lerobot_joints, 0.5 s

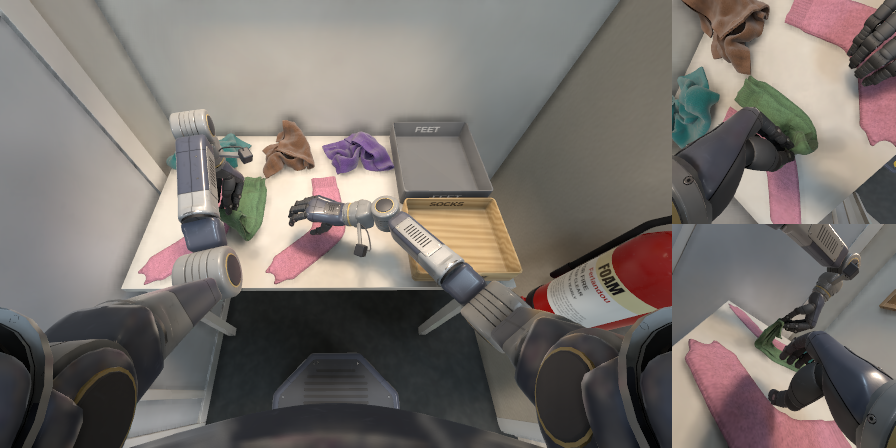R joints 21 32 -64 59 107 -45 -91, 494 89 865, 12 56 -82, 17 80 57, 50, tips 15 14 125, 21 79 126, 4 79 125, -13 80 122, -27 82 110. L joints 4 45 9 59 -6 -103 -29, 526 281 908, -57 16 -81, -78 23 59, 0, tips 15 -37 126, 22 -51 126, 4 -52 126, -12 -47 122, -27 -49 109. Torso joints 662. Base. Head 0 58. Camera 103 0 1508, 53 0 -85, 0 -100 0
{"right_j1.pos": 21.5, "right_j2.pos": 32.0, "right_j3.pos": -63.8, "right_j4.pos": 59.5, "right_j5.pos": 106.7, "right_j6.pos": -45.4, "right_j7.pos": -90.8, "right_grip.pos": 53, "right_thumb_x.pos": 14.6, "right_thumb_y.pos": 13.9, "right_thumb_z.pos": 124.7, "right_index_x.pos": 21.4, "right_index_y.pos": 79.4, "right_index_z.pos": 125.8, "right_middle_x.pos": 4.3, "right_middle_y.pos": 79.4, "right_middle_z.pos": 125.2, "right_ring_x.pos": -12.6, "right_ring_y.pos": 79.7, "right_ring_z.pos": 121.8, "right_little_x.pos": -27.3, "right_little_y.pos": 81.6, "right_little_z.pos": 109.7, "left_j1.pos": 4.4, "left_j2.pos": 44.6, "left_j3.pos": 9.4, "left_j4.pos": 59.5, "left_j5.pos": -6.3, "left_j6.pos": -102.7, "left_j7.pos": -28.8, "left_grip.pos": 0, "left_thumb_x.pos": 15.1, "left_thumb_y.pos": -36.8, "left_thumb_z.pos": 125.8, "left_index_x.pos": 21.8, "left_index_y.pos": -50.9, "left_index_z.pos": 125.8, "left_middle_x.pos": 3.9, "left_middle_y.pos": -52.0, "left_middle_z.pos": 125.6, "left_ring_x.pos": -12.3, "left_ring_y.pos": -47.0, "left_ring_z.pos": 121.6, "left_little_x.pos": -27.2, "left_little_y.pos": -49.1, "left_little_z.pos": 109.2, "t1.pos": 661.8, "forward.pos": 0.0, "left.pos": 0.0, "turn_left.pos": 0.0, "pan.pos": -0.1, "tilt.pos": 58.0}

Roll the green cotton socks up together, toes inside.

{"right_j1.pos": 21.5, "right_j2.pos": 32.0, "right_j3.pos": -63.8, "right_j4.pos": 59.5, "right_j5.pos": 106.7, "right_j6.pos": -45.4, "right_j7.pos": -90.8, "right_grip.pos": 52, "right_thumb_x.pos": 14.6, "right_thumb_y.pos": 14.0, "right_thumb_z.pos": 124.7, "right_index_x.pos": 21.4, "right_index_y.pos": 79.4, "right_index_z.pos": 125.8, "right_middle_x.pos": 4.4, "right_middle_y.pos": 79.5, "right_middle_z.pos": 125.1, "right_ring_x.pos": -12.6, "right_ring_y.pos": 79.7, "right_ring_z.pos": 121.7, "right_little_x.pos": -27.3, "right_little_y.pos": 81.8, "right_little_z.pos": 109.7, "left_j1.pos": 4.8, "left_j2.pos": 50.4, "left_j3.pos": 9.3, "left_j4.pos": 46.6, "left_j5.pos": -8.4, "left_j6.pos": -99.0, "left_j7.pos": -23.6, "left_grip.pos": 0, "left_thumb_x.pos": 16.9, "left_thumb_y.pos": -57.4, "left_thumb_z.pos": 118.7, "left_index_x.pos": 20.2, "left_index_y.pos": -40.1, "left_index_z.pos": 121.8, "left_middle_x.pos": 3.8, "left_middle_y.pos": -47.8, "left_middle_z.pos": 123.4, "left_ring_x.pos": -12.0, "left_ring_y.pos": -47.1, "left_ring_z.pos": 121.2, "left_little_x.pos": -27.9, "left_little_y.pos": -49.5, "left_little_z.pos": 109.2, "t1.pos": 661.8, "forward.pos": 0.2, "left.pos": 0.0, "turn_left.pos": 0.0, "pan.pos": -0.1, "tilt.pos": 58.0}
